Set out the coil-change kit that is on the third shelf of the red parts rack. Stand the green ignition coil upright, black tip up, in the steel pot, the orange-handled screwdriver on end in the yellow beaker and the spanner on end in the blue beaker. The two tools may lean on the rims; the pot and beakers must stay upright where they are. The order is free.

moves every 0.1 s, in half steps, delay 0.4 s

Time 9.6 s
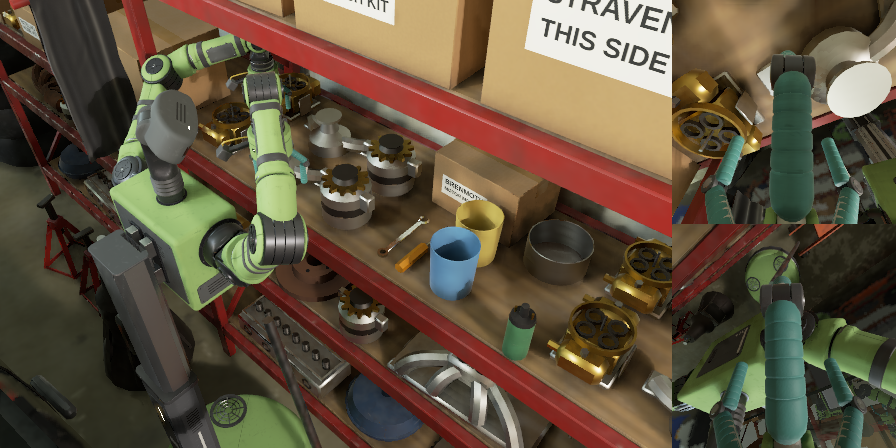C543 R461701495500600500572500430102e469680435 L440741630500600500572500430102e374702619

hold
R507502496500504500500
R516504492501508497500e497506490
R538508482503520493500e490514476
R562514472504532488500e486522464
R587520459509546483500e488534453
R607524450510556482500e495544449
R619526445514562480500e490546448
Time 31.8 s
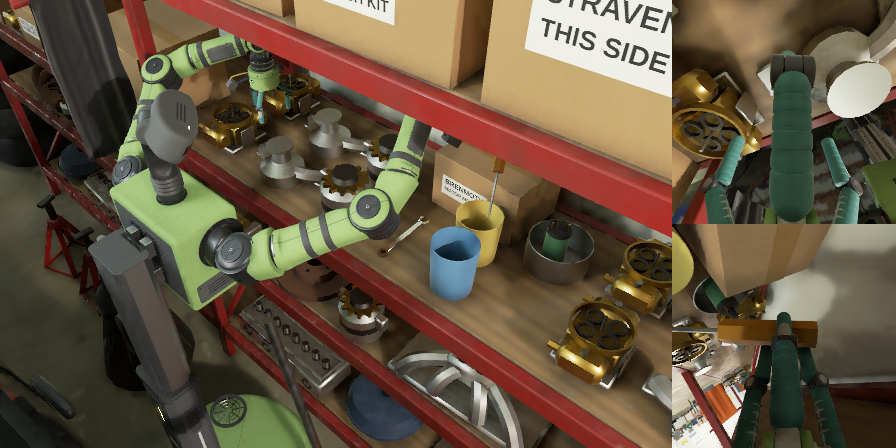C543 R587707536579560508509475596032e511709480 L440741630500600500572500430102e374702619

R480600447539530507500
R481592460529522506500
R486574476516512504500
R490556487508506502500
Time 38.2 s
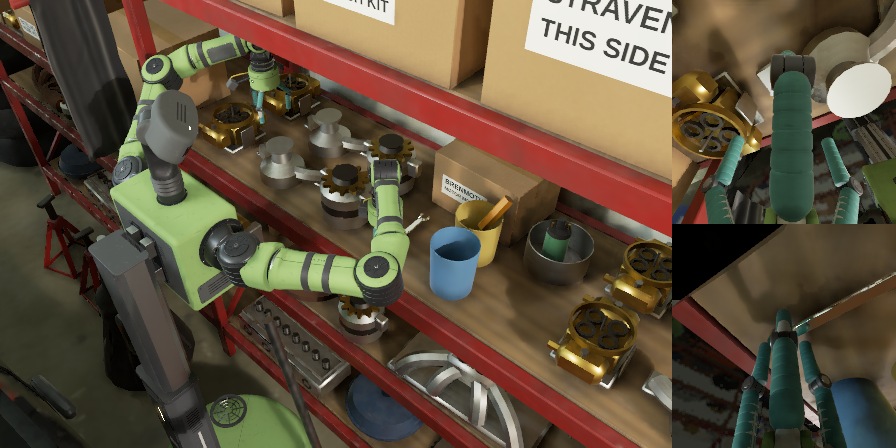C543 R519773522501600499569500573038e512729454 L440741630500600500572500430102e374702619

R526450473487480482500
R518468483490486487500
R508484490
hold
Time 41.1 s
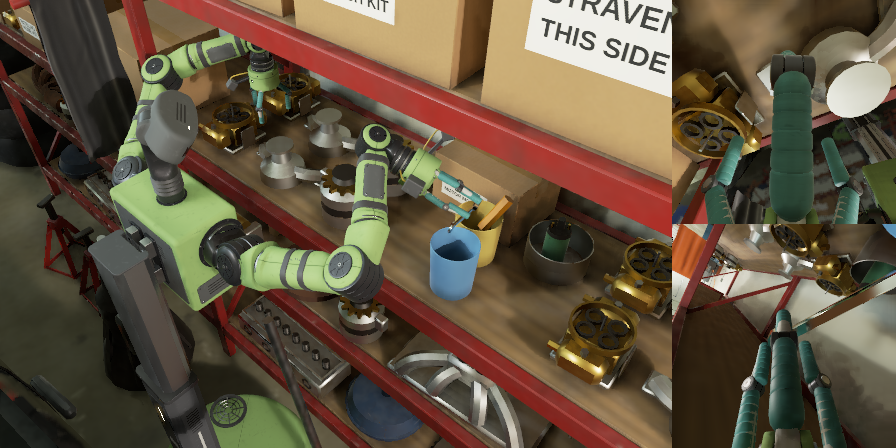C543 R560704482584537461483587547038e501709440 L440741630500600500572500430102e374702619

R512588512491494505500
R507564508496496505500
R502542503
R499528503
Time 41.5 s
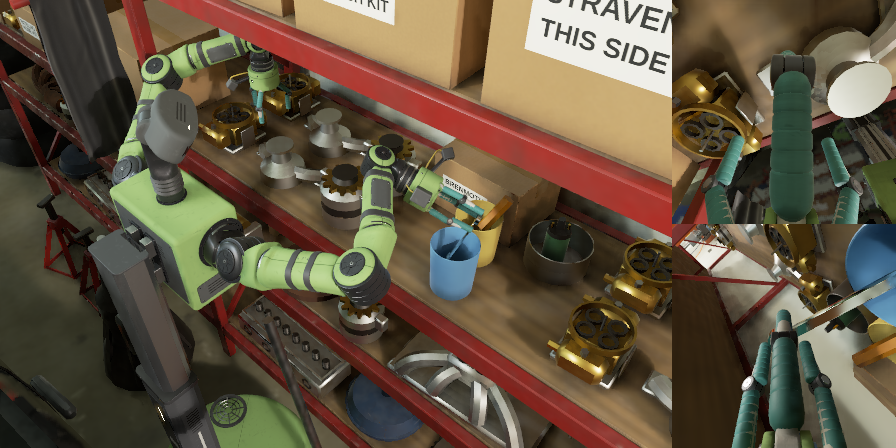C543 R563722488585535461471594520038e504714442 L440741630500600500572500430102e374702619

R498518501
R500512500
hold
R500502500498500501500
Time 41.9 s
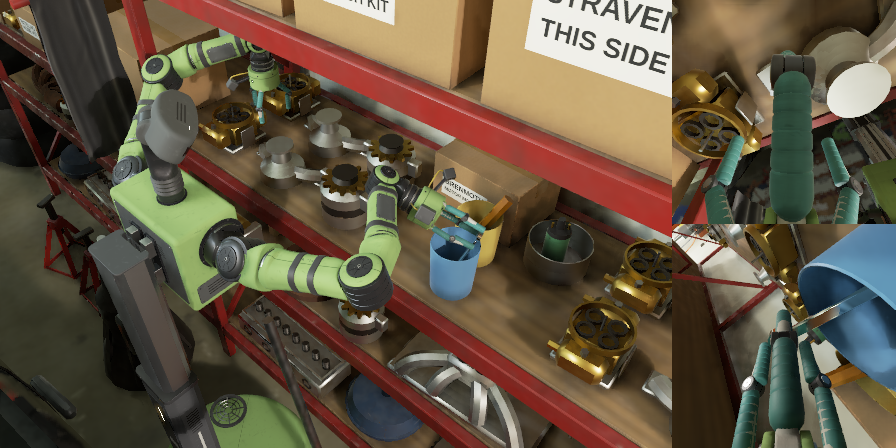C543 R565735490585536462468593515038e506718443 L440741630500600500572500430102e374702619

hold
hold
R500500500
R500500500
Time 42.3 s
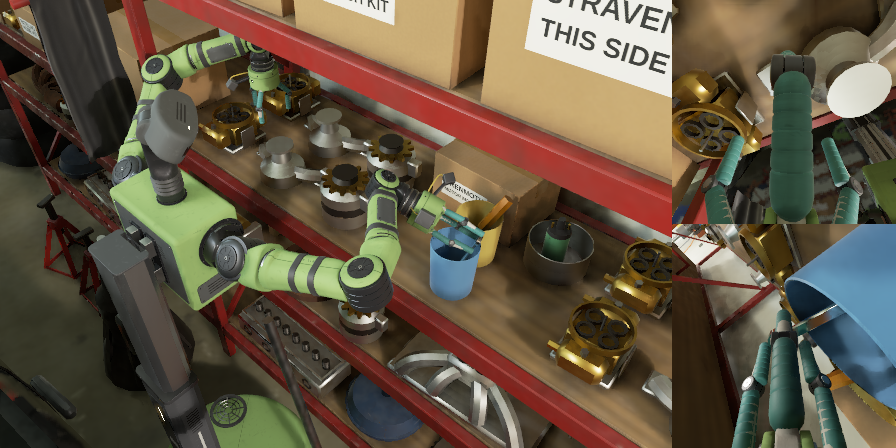C543 R565738490585536462467593515038e506719443 L440741630500600500572500430102e374702619

R500500500500500500514
R500500500500500500509
hold
hold
hold
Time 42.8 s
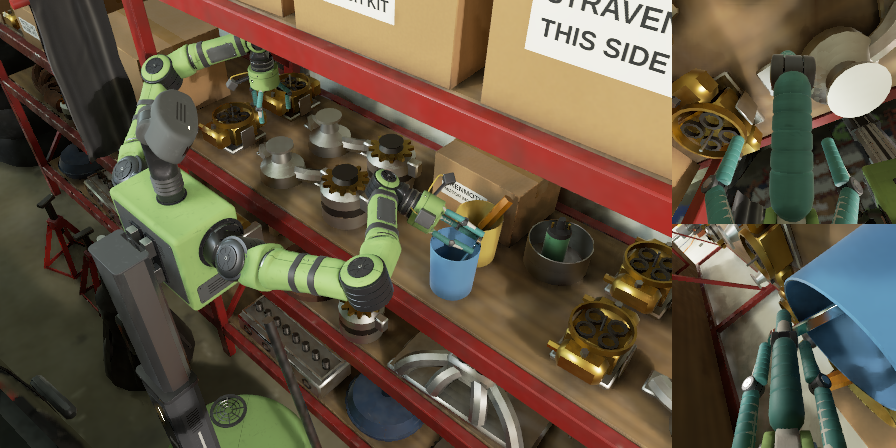C543 R565738490585536462467593515038e506719443 L440741630500600500572500430102e374702619

hold
hold
hold
R492494502
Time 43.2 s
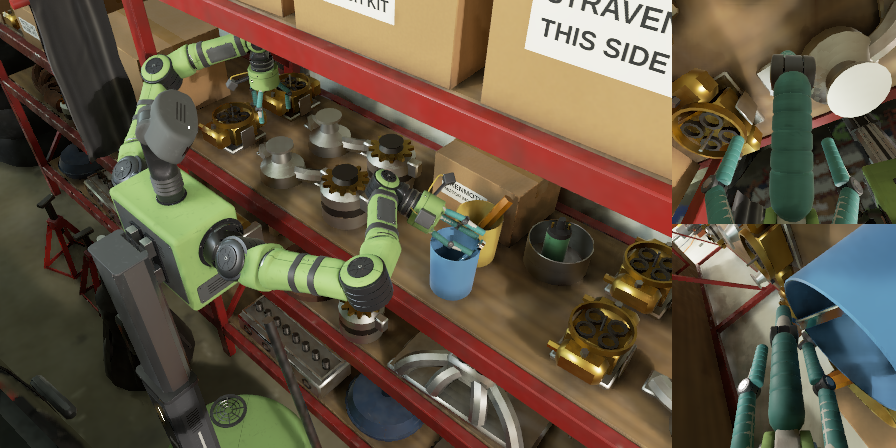C543 R565738490585536462467593515047e506719443 L440741630500600500572500430102e374702619

R481488507
R463474515e498474513
R445460526e496456521
R431440532e485420530
R421424536500502500533e469392535
R420410534e453376535
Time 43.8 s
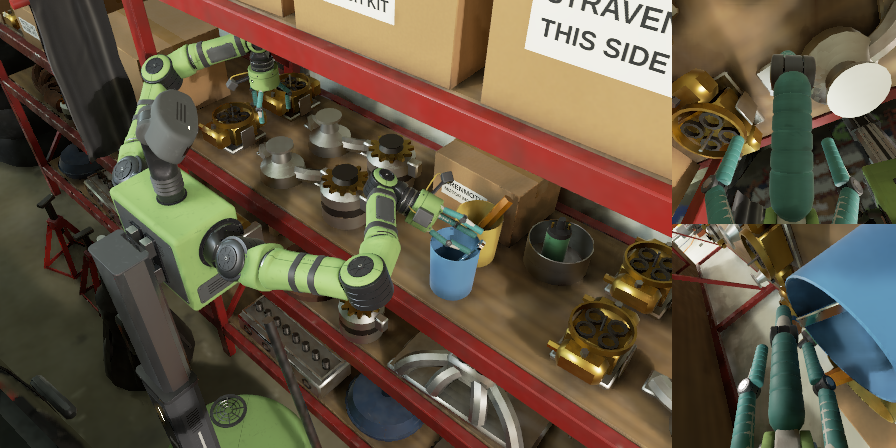C543 R564737491585536462467593515047e506718443 L440741630500600500572500430102e374702619

R422404530500502500500e445386533
R432410527e446406527
R443424522e452426524
R461446516e464448517
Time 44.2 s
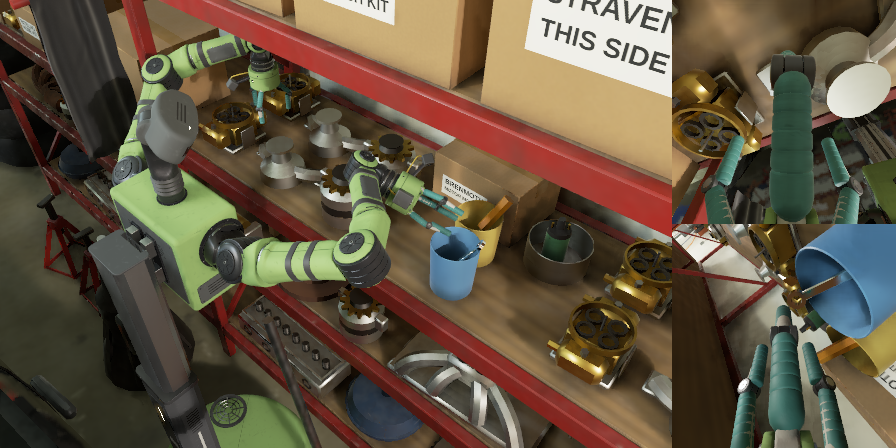C543 R554729496585536462467593515047e504707448 L441741630500600500572500430102e374702619

R476464510e475466513
R490482506
R497492502
hold
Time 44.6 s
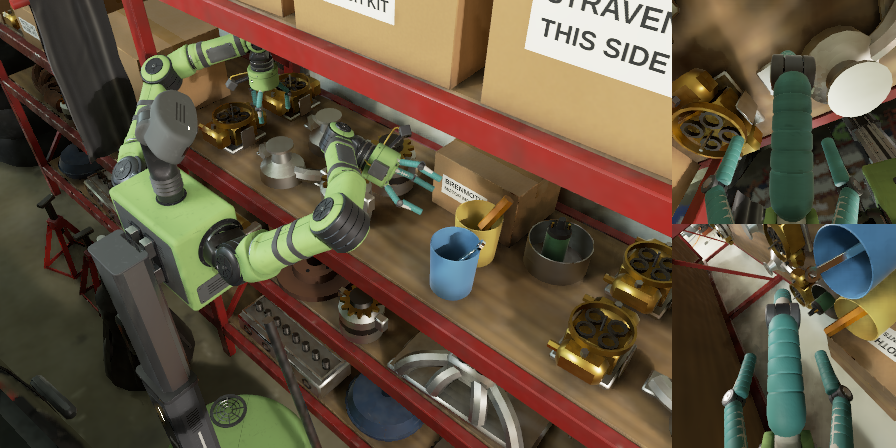C543 R541713501585536462467593515080e495689453 L440741630500600500572500430102e374702619

hold
hold
hold
hold
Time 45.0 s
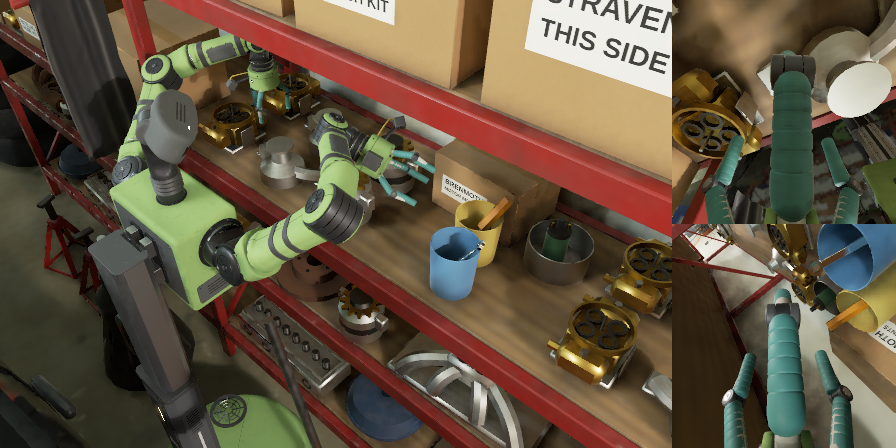C543 R538708503585536462467593515080e492685455 L440741630500600500572500430102e374702619

hold
hold
hold
hold
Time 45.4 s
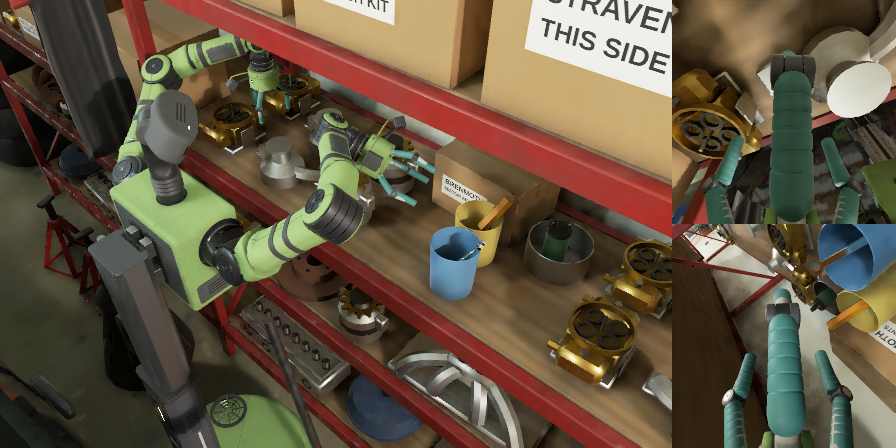C543 R538708503585536462467593515080e492685455 L440741630500600500572500430102e374702619

hold
hold
